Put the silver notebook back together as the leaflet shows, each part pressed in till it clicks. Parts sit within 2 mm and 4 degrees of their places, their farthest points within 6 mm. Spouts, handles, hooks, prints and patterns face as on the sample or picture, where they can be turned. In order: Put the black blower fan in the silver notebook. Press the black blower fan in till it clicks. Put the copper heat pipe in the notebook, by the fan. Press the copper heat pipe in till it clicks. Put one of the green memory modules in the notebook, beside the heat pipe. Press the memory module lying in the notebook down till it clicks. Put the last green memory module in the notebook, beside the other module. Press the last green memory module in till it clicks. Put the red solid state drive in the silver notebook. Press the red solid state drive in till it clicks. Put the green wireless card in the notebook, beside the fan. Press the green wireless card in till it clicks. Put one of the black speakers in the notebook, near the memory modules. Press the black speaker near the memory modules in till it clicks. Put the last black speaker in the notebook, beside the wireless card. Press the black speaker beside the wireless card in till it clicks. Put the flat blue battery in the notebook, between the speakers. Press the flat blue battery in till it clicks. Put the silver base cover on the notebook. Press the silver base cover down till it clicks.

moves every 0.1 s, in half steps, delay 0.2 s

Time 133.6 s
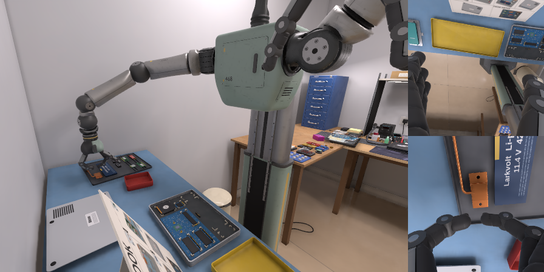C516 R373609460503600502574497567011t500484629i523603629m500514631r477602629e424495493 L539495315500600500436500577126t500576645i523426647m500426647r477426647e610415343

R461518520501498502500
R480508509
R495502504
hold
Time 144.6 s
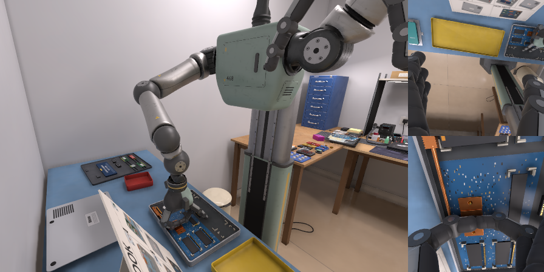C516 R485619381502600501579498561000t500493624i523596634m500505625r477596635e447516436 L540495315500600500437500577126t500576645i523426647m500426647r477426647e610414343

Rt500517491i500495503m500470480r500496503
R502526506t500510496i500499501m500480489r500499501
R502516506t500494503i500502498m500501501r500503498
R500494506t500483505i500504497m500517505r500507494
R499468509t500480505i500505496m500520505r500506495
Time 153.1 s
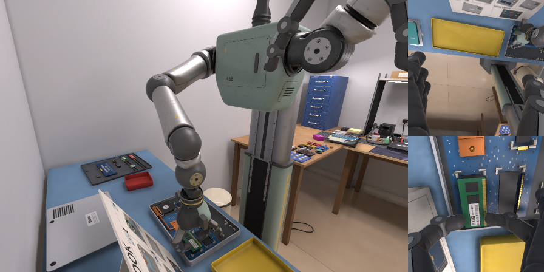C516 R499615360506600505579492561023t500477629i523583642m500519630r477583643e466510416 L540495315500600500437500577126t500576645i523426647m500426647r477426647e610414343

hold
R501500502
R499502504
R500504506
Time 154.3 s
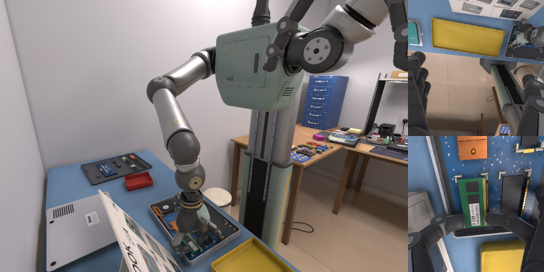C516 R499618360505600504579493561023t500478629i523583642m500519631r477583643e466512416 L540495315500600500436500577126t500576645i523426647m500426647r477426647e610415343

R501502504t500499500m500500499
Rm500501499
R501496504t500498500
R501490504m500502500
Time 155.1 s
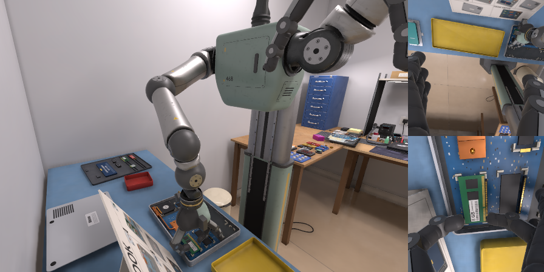C516 R499616360506600504579493561027t500476628i523583642m500521630r477583643e466512416 L539495315500600501436500577126t500576645i523426647m500426647r477426647e610415343

Ri500510493r500510493
Ri500508494r500508494
hold
Rr500504497
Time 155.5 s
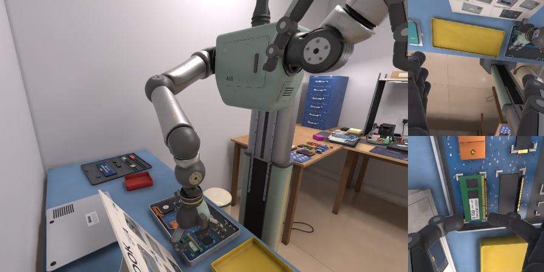C516 R499615360506600504579493562029t500475629i523597633m500522631r477597633e465511416 L539495315500600500437500577126t500576645i523426647m500426647r477426647e610415343

R501498504i500501499
R500498506
hold
hold
hold
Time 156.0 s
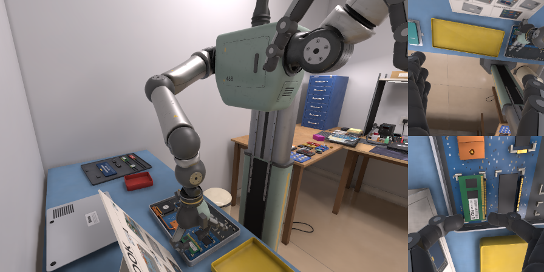C516 R499615361506600504579493562029t500476629i523602630m500522631r477603629e465511416 L539495315500600500436500577126t500576645i523426647m500426647r477426647e610415343

R499498504t500504500m500497500
R500498506t500505500m500495500
R499500509499500503500t500505500
R498502511t500504500m500495500
R498502511498500501500t500503500m500495500
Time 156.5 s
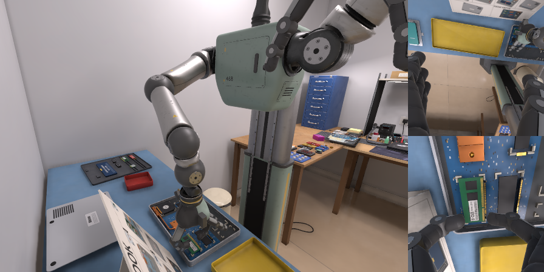C516 R498615361506600504579493561025t500478629i523602629m500520631r477603629e464511417 L539495315500600501436500577126t500576645i523426647m500426647r477426647e610415343

R496502512498500501500t500503500m500495500
R496502512499500503500t500503500m500495500
R498502511499500503500t500504500m500495500
R500500511499500503500t500504500m500495500
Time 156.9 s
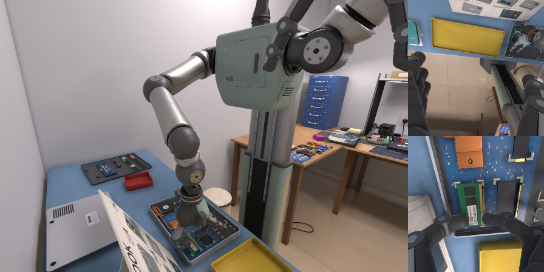C516 R498616363504600503579495562015t500482629i523602629m500515631r477603629e463511418 L539495315500600500436500577126t500576645i523426647m500426647r477426647e610415343

R497502510t500504500m500495500
R496508508498500501500t500504499m500495500
R498514507498500501500t500505499m500495500
R498520505
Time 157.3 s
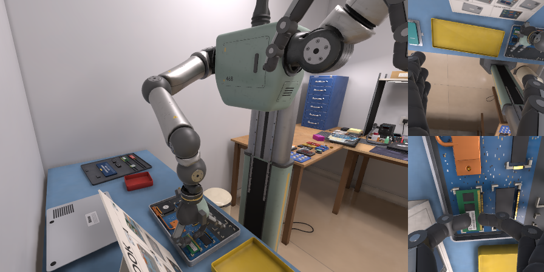C516 R497616365503600503579496562006t500485630i523602629m500509631r477603629e462512419 L540495315500600500436500577126t500576645i523426647m500426647r477426647e610415343

R499526504t500504500
R502534506
R503538508
R503536508502500499500
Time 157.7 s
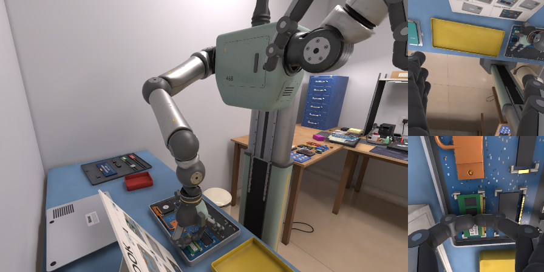C516 R497618365502600501579498562000t500489627i523602629m500505629r477603629e462513420 L540495315500600500437500577126t500576645i523426647m500426647r477426647e610414343

hold
Rm500499504
Rt500498504m500504504
R503532509t500499503m500499502
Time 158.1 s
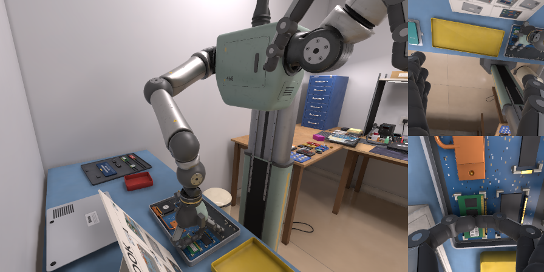C516 R496619364501600501579498562000t500491625i523602629m500506626r477603629e462513420 L540495315500600500437500577126t500576645i523426647m500426647r477426647e610415343

R503526509t500495504m500503503
R503516509t500488505m500511505
R503492509t500484507m500517506
R500466513502502499500t500483507m500520506
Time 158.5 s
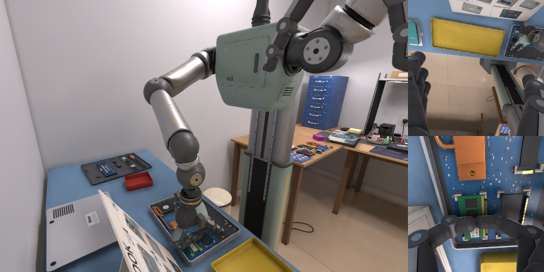C516 R496619364502600501579498562000t500491623i523602629m500506625r477603629e462514420 L540495315500600500436500577126t500576645i523426647m500426647r477426647e610415343

R488444521500512500500t500484506m500515504
R474436539500522500500t500493502m500506501e447458525
R451454571500538500500t500498500m500501500e428460549
R432478596500554500500t500501499e418482580
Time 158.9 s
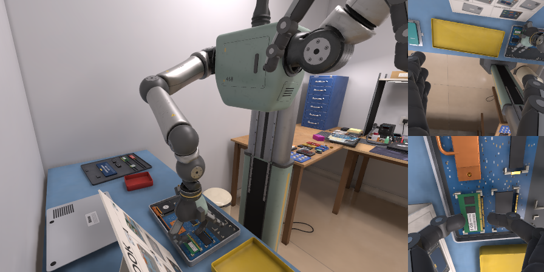C516 R496613367502600502581498559030t500476630i523602629m500523631r477603629e458511421 L539495314500600501436500577126t500576645i523426647m500426647r477426647e610415343

R420492609500562500500
R414498616501566502500
R416500615501566502500t500501500
R416500617500568500500
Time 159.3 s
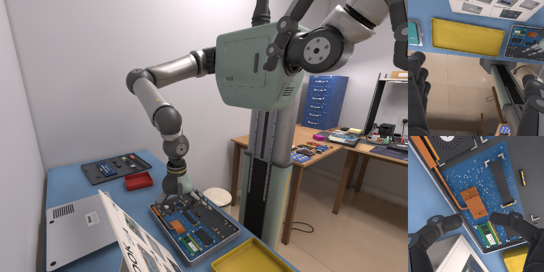C516 R481606385501600501597498525033t500474629i523602629m500525631r477603629e440506439 L539495315500600501437500577126t500576645i523426647m500426647r477426647e610414343

R417498614500568500500
R416500617500566500500e469484634
R414500617500566500500
R412500616500568500500
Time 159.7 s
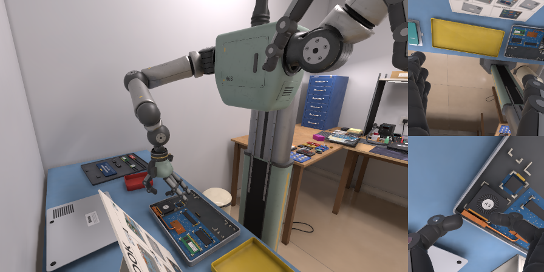C516 R463606410501600500597499474033t500474629i523602629m500525631r477603629e428506468 L539495315500600501436500577126t500576645i523426647m500426647r477426647e611415343

R414500616501568502500
R416500615501566502500
R414500617500566500500
R416498615498566501500
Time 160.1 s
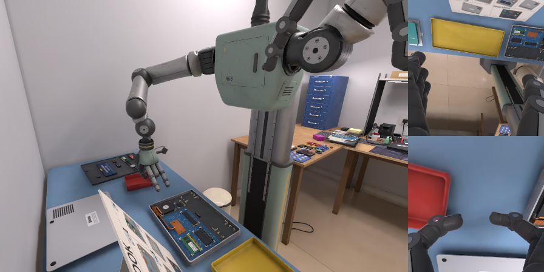C516 R444606435500600500571500430033t500474629i523602629m500525631r477603629e426502499 L539495315500600500436500577126t500576645i523426647m500426647r477426647e611415343

R414498617498568501500
R416500615498566501500
R416500615498566501500
R415498613501566502500
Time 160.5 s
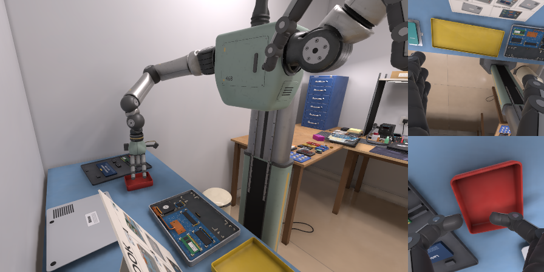C516 R425606461500600499527499404033t500474629i523602629m500525631r477603629e433496524 L539495315500600500436500577126t500576645i523426647m500426647r477426647e610414343

R416498615500566500500
R419502612498566501500
R419510612498566501500
R420518609498564501500
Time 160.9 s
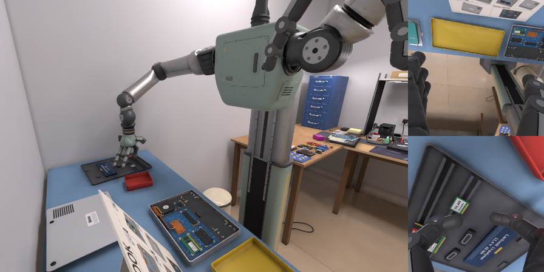C516 R406607486500600499476499403033t500474629i523602629m500525631r477603629e440491536 L539495315500600500436500577126t500576645i523426647m500426647r477426647e610414343

R432528590499552503500
R452532568501540502500
R474524539501524502500e487512481
R491512516
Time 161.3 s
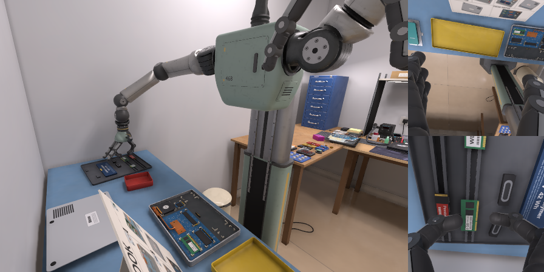C516 R388611509499600498435498424033t500474629i523602629m500525631r477603629e441492538 L539495315500600500436500577126t500576645i523426647m500426647r477426647e610414343

R499500503501502502500
hold
hold
hold
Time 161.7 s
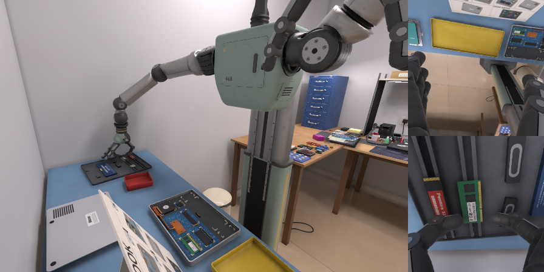C516 R384615514498600498427498432033t500474629i523602629m500525631r477603629e439494535 L539495315500600500437500577126t500576645i523426647m500426647r477426647e610415343

hold
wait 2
R503498497
hold
hold
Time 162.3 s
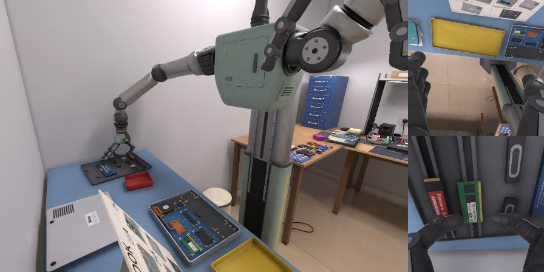C516 R384615514498600499427498432033t500474629i523602629m500525631r477603629e439494535 L539495315500600500437500577126t500576645i523426647m500426647r477426647e610415343

hold
R506500500
R510504499
R513510500
R515512499498500501500
